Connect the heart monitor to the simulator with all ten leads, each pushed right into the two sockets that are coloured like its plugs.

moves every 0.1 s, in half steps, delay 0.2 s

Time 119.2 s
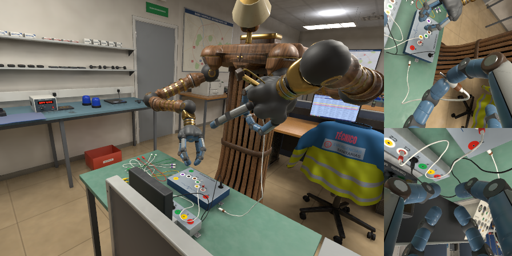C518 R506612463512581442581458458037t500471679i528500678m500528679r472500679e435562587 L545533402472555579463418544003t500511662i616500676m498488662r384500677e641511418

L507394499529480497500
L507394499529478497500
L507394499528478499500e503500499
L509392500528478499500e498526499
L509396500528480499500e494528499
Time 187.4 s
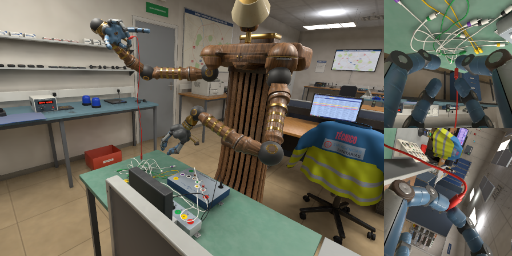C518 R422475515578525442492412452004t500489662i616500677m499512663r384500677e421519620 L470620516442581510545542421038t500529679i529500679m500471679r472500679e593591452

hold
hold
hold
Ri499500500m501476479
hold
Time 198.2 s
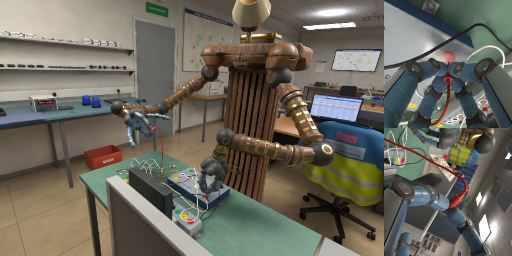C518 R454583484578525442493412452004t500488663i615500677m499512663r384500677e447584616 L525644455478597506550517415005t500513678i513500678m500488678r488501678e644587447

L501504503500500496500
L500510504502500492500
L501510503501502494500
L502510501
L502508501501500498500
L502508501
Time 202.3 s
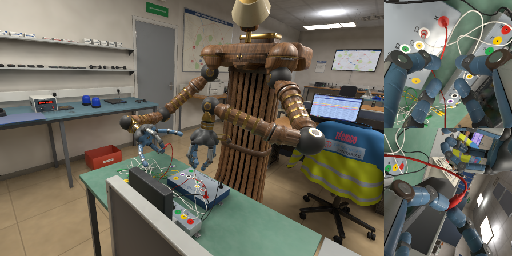C518 R472598467578525442493412452004t500488663i615500677m499512663r384500677e453591605 L514613461483598488546497411034t500528678i527500678m500473678r474500678e620565429

L480478516480512528500r493500503
L480478516479512530500
L480476516478512529500
L481476515478510529500
L481478515479510530500e524524515
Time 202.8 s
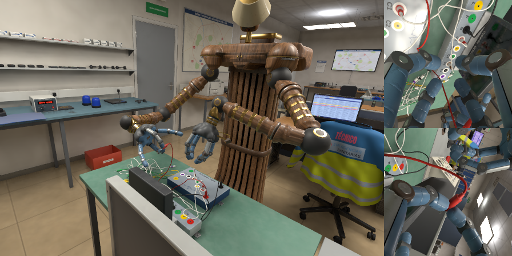C518 R472598467578525442493412452004t500488663i615500677m499512663r384500677e453591605 L507606464457586473537490408037t500529679i528500679m500472679r472500679e624566429

R502500501 L481478515480512528500e526530519
L480478516480512528500e525520513
L480480516479512530500
L478480515478512529500
L478480515478512529500
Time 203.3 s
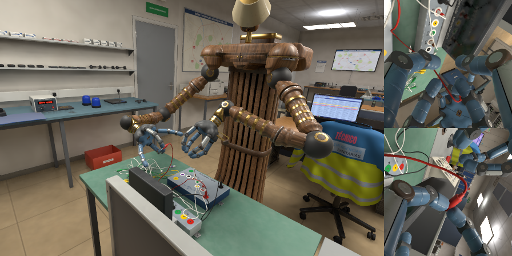C518 R472598467578525442493412452004t500488663i615500677m499512663r384500677e453591605 L500599468433565464531480407038t500529679i529500679m500472679r471500679e630571433

L477482517479512530500
L477484517479510530500
L480488516480510528500
L482492516483510523500
L490496510491506513500
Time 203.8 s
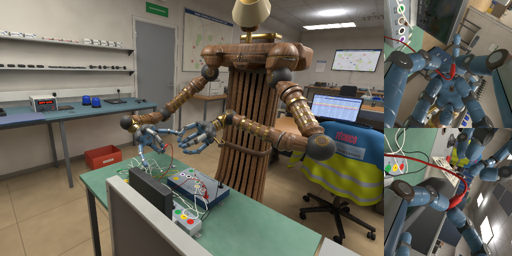C518 R472598467578525442493412452004t500488663i615500677m499512663r384500677e453591605 L493593472416537461528469409038t500529679i529500679m500472679r471500679e635576436

L498498504497502505500
hold
hold
L484496512500508504500
L467494519500516509500
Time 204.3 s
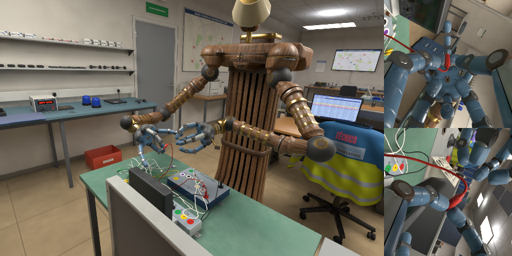C518 R472598467578525442493412452004t500488663i615500677m499512663r384500677e453591605 L491592473412528462528466410038t500529679i529500679m500472679r471500679e636577437

L456498510501520510500
L452506497504520509500
L457512483503512506500
L469516474t500498500i497500500m500503500r503500500
L478514477499502502500t500495500i494500500m500506500r505500500
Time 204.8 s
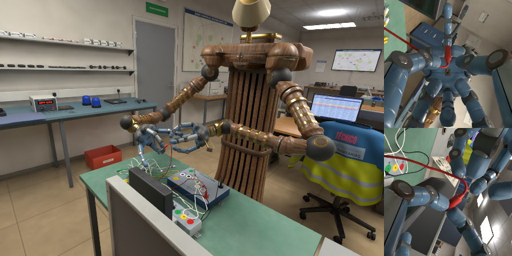C518 R472598467578525442493413452004t500488663i615500677m499512663r384500677e453591605 L480593475406522475517469406038t500529679i529500679m500472679r471500679e633575436

L486510483r505500500
L493504492t500495500i494500500m500506500r505500500
Lt500495500i494500500m500506500r505500500
Li494500500m500506500r505500500
L502500501t500495500i494500499m500506499r506500499
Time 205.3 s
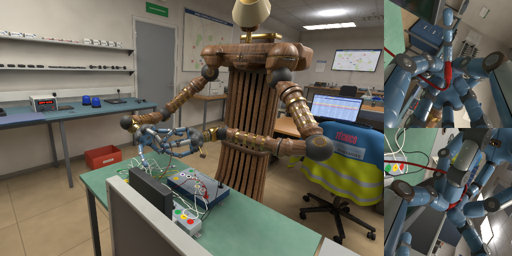C518 R472598467578525442493412452004t500488663i615500677m499512663r384500677e453591605 L475596470405521476517469406026t500523679i523500679m500478679r477500679e632575435

Lt500495500i499500499m500506499r506500500
Lt500495500m500506500r505500500
Lt500495500m500501500r505500500
L502498501t500495500r500500499
Lt500495497i491500496m500510494r509500495
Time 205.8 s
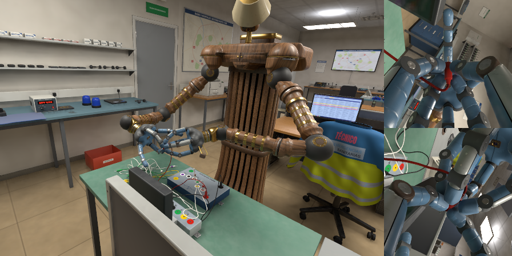C518 R472598467578525442493413452004t500488663i615500677m499512663r384500677e453591605 L475596470405521476517469406013t500517679i520500679m500484680r483500680e632575435

Lt500487491i478500488m500525485r522500486
Lt500479484i468500478m500537474r533500477
Lt500478484i469498478m500538472r534499475
Li475495482m499537472
Lt500480487i477494484r534498475
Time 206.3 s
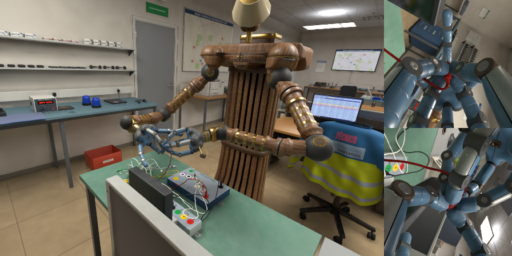C518 R471598467578525442493412452004t500488663i615500677m499512663r384500677e453591605 L475596470405521476517469406007t500512677i511504675m500485679r486501678e632575435

Rt500511491m501482485 Lt500481487
Rt500504497m500493495 Li477494484m498537473
Rt500499500m500501500 Li477493484m498536473
Rt500498500 Lm498537472
Rt500498500m500502500
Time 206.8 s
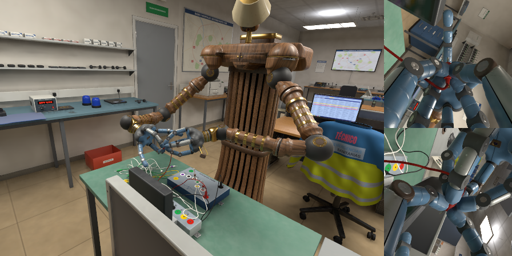C518 R471598467578525442492412452004t500488663i615500677m499512663r384500677e453591605 L475596470405521476517469406006t500511676i511503675m500486679r487501678e632575435

Rt500497500m500503500
Rt500494500i506500497m500507501r494500497 Lt499482488i477492484m497537471
Rt500491500i518500491m500511501r483500491
Rt500491500i520500489m501511501r483500490
Rt500496500i516500490m501507501r484500490 Li478492485m496537472r534497474
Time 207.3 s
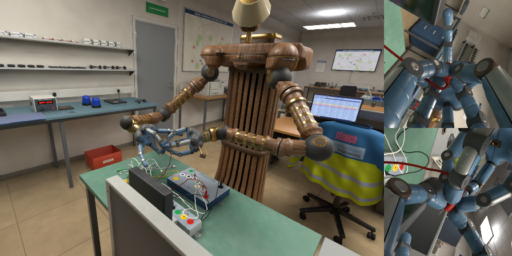C518 R472598467578525442493412452017t500481663i621500674m499518662r379500675e453591605 L475596470405521476517469406006t500511676i511502675m501486679r487501678e632575435

Rt500501500i514500489m501501500r487500490
Rt500502500i511500491m500498500r487500490
R501498503i509500493 Lt499483489i479491486
hold
R499498502m500499500r498500498
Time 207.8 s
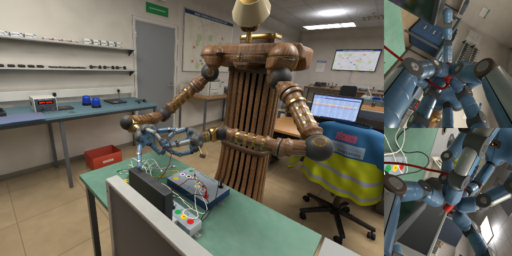C518 R472598467578525442493412452025t500478663i644500659m500523663r356500660e453591605 L475596470405521476517469406006t500511676i511502675m500485679r487501678e632575435

R494496506 Lt499484489i479491486m495538471
R490494510
R478490520 Lt499484489i480490486r535497473
R467488528 L503500499501500498500
R460486533 L511504488508496493500
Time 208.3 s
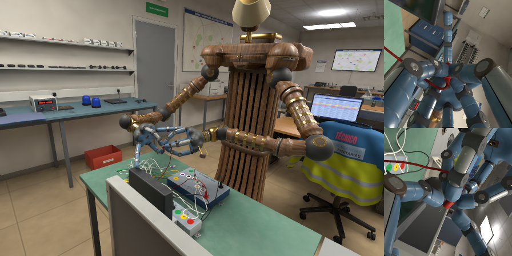C518 R469597469578525442493412452024t500478663i646500658m500522663r355500658e452591606 L475596470405521476517469406006t500511676i511501675m500485679r487501678e632575435

R460486533501498503500e480480512 L521508473515492485500
R460488533501492512500t500501500e469464503 L528512461519488481500t499485490i480491487m497538470r534495474
R458494532503486520500e462454495 L533514452523486478500
R458508532504482527500e459448487 L534516450524486477500
R458520532503480529500e460448485 L532516449524486477500t499485491i481492488m498539470r533494475
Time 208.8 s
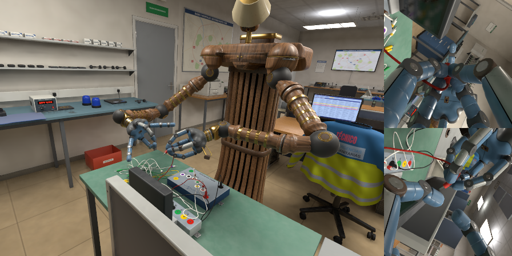C518 R457595477578531447502413451023t500479663i646500658m500522663r354500658e447584609 L481599461411537473521480404006t500511676i511501675m498485679r487502678e635567431

R459528530504480530500 L532516449525486475500t499485491
R461534529503480531500 L530516448523486474500t499486491
R464538528503480531500 L531516446522486476500t499486490m498539469
R464540528503480531500 L531518446524486477500t498486491i482491488
R465538527503480531500 L530520446525488475500t498486491r534493475
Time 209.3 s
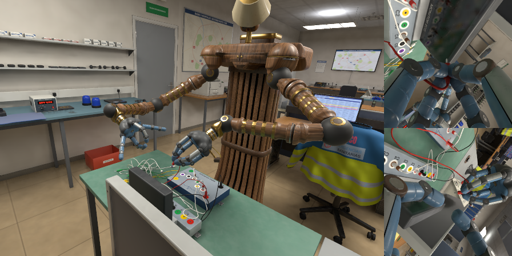C518 R445604486575554462534419453023t500479663i646500658m500522663r354500658e439573607 L490606447426561473531497405006t500511676i511501675m498485679r487502678e637550423

R465538527505480532500e478462486 L531520444525488475500t498486491i482492488r534493474
R467540528506480531500e479462489 L531520444525486475500t498486491i482496488r534492474
R465540527503480531500 L529520443524486477500t498486491m498540468
R465540527503480531500 L528522445524486477500t498487491i482496489r534491474
R466540529503482531500 L529526443525486475500t498487491
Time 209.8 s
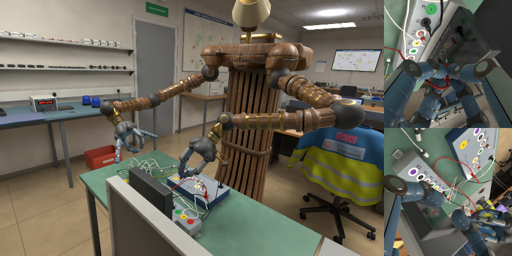C518 R435616493563575477564434461023t500479663i646500658m500522663r354500658e434565605 L498612431444581482544510411005t500511676i511498675m498485679r487502678e636533419

R467540528503482531500 L527534446523486474500t498487491i483497489r534490474
R467540528505480532500 L521540452524488477500t498487492
R467540528505480532500e491478500 L516548458524488477500t498487492
R467540528503480531500e492482502 L513558464522486476500t498487492i483497489r534489474
R466540529503480531500e494488506 L509570475516490484500t498487492e455532503
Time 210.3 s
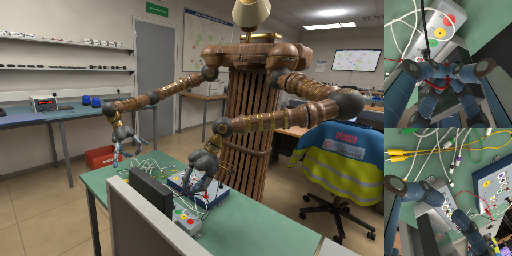C518 R424629501542590490586457473023t500479663i646500658m500522663r354500658e432561607 L505623417465594496558518421005t500511676i512498676m498486679r487502678e630527417

R467544528503482531500e496494507 L508576486507496492500t498487492i483498490m499540467e471542507
R472546526503482531500e497496505 L507568495t498487492r534488474e480542507
R477548522502480530500e500500504 L504550500t500481487i473502480m502536474r533498476e485534506
R482552517502480530500e502504501 L504526502e489520503
R487556516503482529500 L501508503
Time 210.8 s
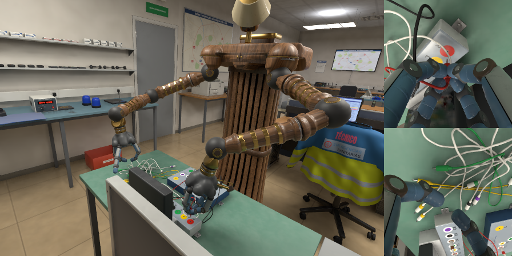C518 R415642508516599497598484490023t500479663i646500658m500522663r354500658e431559611 L507642414473596502563519425005t500511676i512499676m499486679r487502678e624536418

R493554510503488520500
R496550507501494512500
R500530504
R501510503501500503500
hold
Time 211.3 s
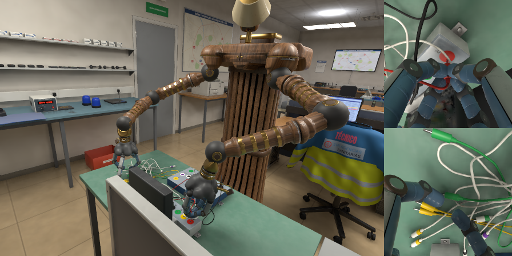C518 R412655510500600500600500500023t500479663i646500658m500522663r354500658e433563611 L507643414473596502563519425005t500511676i511499675m499486679r487503678e623537418

hold
R505500498500512500500 L504504502497498505500
R506502497498522499500 L504508505494498511500
R507506495498530499500 L505508507495498509500
R505508496499534502500 L503506504
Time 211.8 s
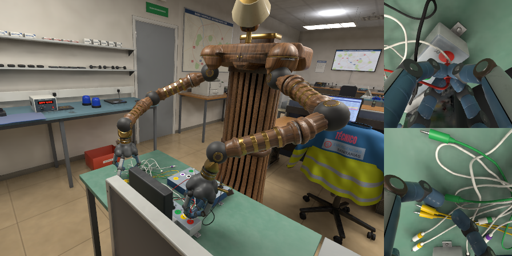C518 R412656510500600500600500492023t500479663i646500658m500522663r354500658e433564610 L507644414470595500563520425005t500511676i511499675m499486679r487503678e626538419

R505510496500534500500e506510485 L502506501
R504508497500534500500 L500508500
R504506497500534500500 L500510500
R504508497500534500500 L501512503
R504510497500534500500 L504516502
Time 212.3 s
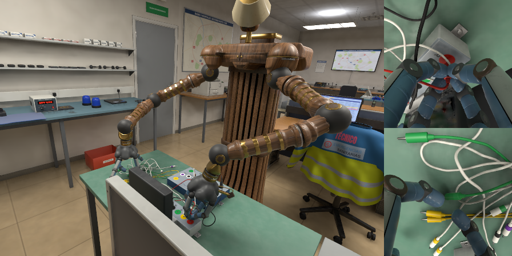C518 R413658508500600500592500460023t500479663i646500658m500522663r354500658e435568609 L507646414468595499563520425005t500511676i511499675m499486679r487503678e627540419

R504512497500532500500 L502520501
R504520497499520502500 L502520501
R503530499499508502500 L503522504
R503528499 L501516503
R500518500
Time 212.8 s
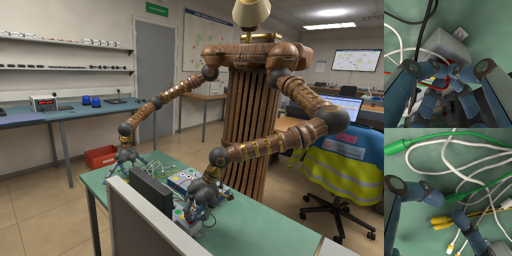C518 R414664508500600499580500440023t500479663i646500658m500522663r354500658e438572608 L507649414468595499563520425005t500510676i511499675m498486679r487503678e626542420

R500510500
R500502500500500500500
hold
Rt500503500m500497500
Rt500505500m500495500
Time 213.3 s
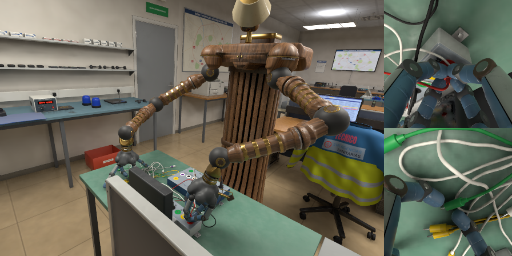C518 R413666508500600500580500440023t500479663i646500658m500522663r354500658e439574607 L507649414468595498563520425005t500510676i511499675m498486679r487503678e626542420

Rt500505500m500495500
Rt500505500m500495500
Rt500505500m500495500
Rt500505500m500494500
Rt500505500m500494499
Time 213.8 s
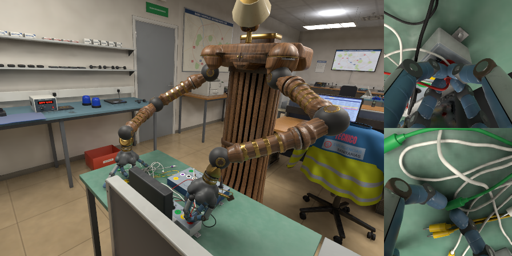C518 R413666508500600500580500440010t500486663i646500658m500516663r354500658e439574607 L507649414468595498563520425005t500510676i511499675m498486679r487503678e626542420

Rt500503498i499500501m500494496r501500501
Rt500510492i495500505m500484488r506500505
Rt500515487i493500506m500476480r508500506
Rt500517486i492500506m500475478r508500506
Rt500516487i489500508r508500506
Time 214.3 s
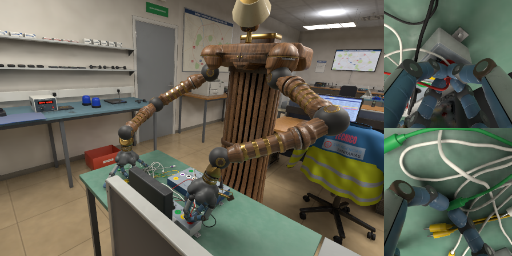C518 R413666508500600500580500440004t500489663i643500660m500513663r359500661e439574607 L507649414468595498563520425005t500510676i511499675m498486679r487503678e626542420

Ri492500506r508500506
Rr508500505
Ri495500503r508500505
Ri496500503r508500505
Rr508500505
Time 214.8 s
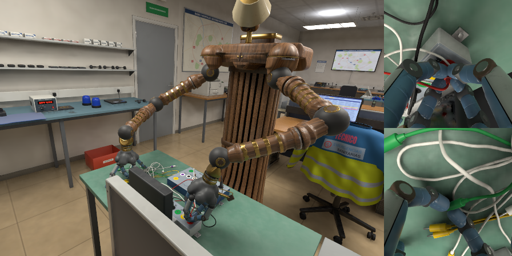C518 R413666508500600500580500440004t500490662i634500668m500513663r367500667e439573607 L507649414467595498563520425005t500510676i511499675m498486679r487503678e626542420

hold
Ri496500503r508500505
hold
hold
Rr508500505
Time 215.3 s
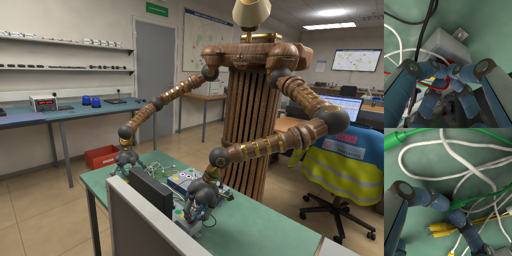C518 R413666508500600500580500440004t500490662i634500668m500513663r370500669e439573607 L507649414467595498563520425005t500510676i511499675m498486679r487503678e626542420

hold
hold
R504484502 Lr532497476
R504460502e487480502 L502510501t500489492i482501488m502526482r523497484
R502434501499502497500r508500504 Lt500502499i498501498m502507494r505497495
